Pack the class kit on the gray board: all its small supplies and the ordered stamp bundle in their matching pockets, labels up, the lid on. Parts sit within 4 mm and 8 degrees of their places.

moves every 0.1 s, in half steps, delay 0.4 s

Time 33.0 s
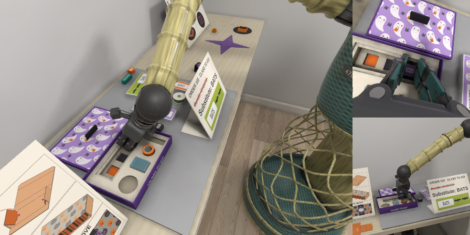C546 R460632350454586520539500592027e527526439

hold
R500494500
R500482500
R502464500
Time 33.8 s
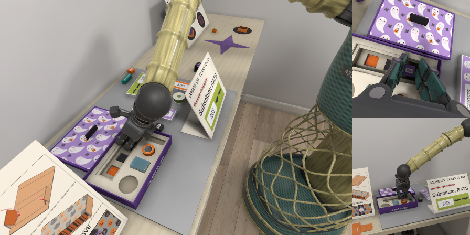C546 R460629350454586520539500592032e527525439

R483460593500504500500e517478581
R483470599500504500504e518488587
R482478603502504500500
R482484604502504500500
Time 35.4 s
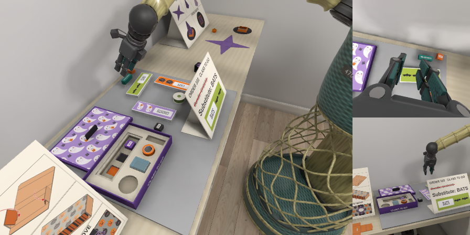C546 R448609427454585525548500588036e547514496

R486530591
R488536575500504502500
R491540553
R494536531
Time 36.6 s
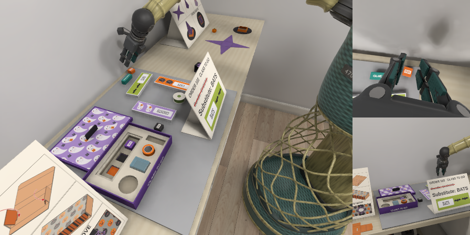C546 R442624466455585528553500585036e557525516

R505528495
R503534496500502500500
R502530498
R502522498500502500500
R502514498
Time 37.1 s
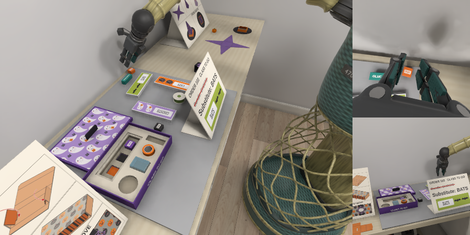C546 R442625466455585528553500585036e557526515

hold
R500500500
R500498500500500500464
hold
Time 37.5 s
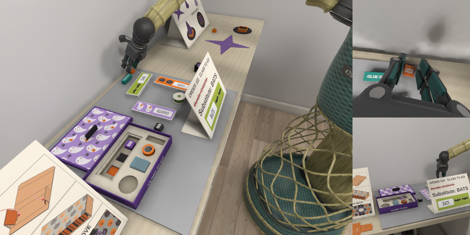C546 R442632466455585529554500584036e555528514

hold
hold
hold
hold
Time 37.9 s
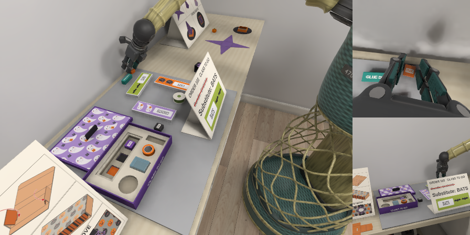C546 R442632466455585529554500584033e555529514

R500496498
R500490498
R503478494
R504466488
R504454472
R504446454500498500500
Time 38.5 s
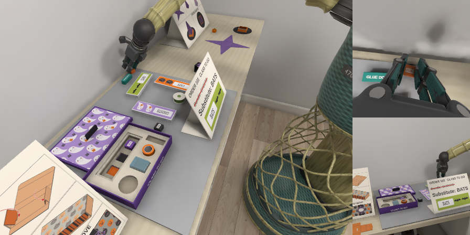C546 R442632466455585529554500584027e555529514

R505442436
R507446420500496500500
R507454406
R508462400500496500500e473480450
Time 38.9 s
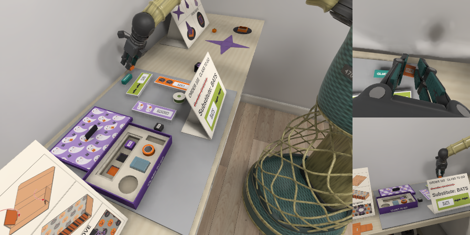C546 R443624462455585529554500584027e555525513

R508470396500496500500e471484446
R508476396500496500500e468486439
R508480394500496500500
R509484392500496500500
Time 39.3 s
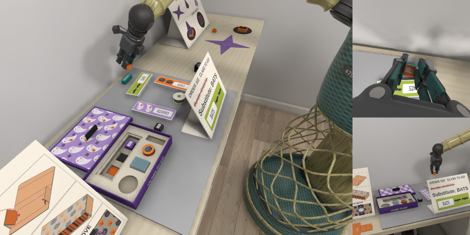C546 R444614446454584528552500585027e552519506

R509486392500496500500
R509488392500496500500
R509490392500494500500
R509494392
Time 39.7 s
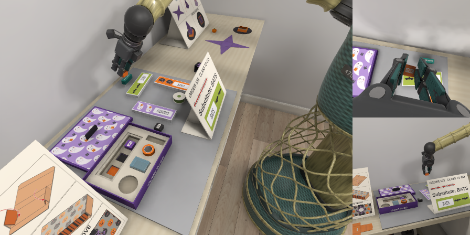C546 R445608423453584527550500587027e545515493

R509496392498496500500
R509498390500494500500
R508502394
R509504392500496500500
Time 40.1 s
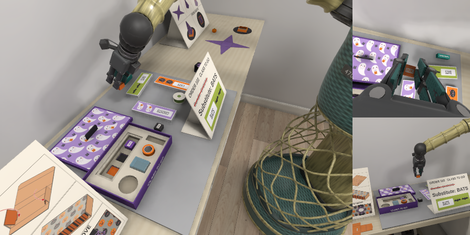C546 R447606396453584525547500588027e539513477

R509506392498496500500e483516419
R509510392498496500500e485520419
R508514396500494502500e486522413
R508518396
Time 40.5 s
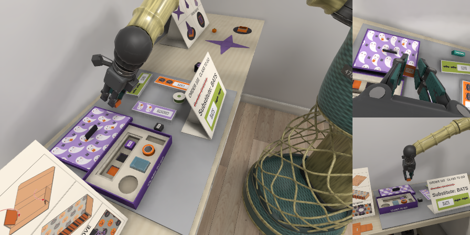C546 R448606372452584524544500590027e533513458

R509526402500496502500
R506532410500496500500
R506536428498496500500
R505538446
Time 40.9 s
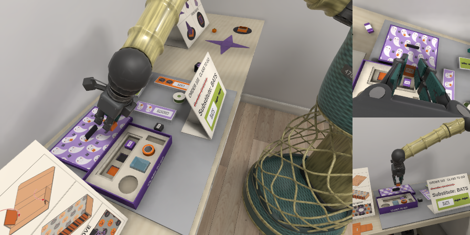C546 R449608351452585522541500591027e529517439

R502532468500498502500
R500524484
R501514492
R502510498
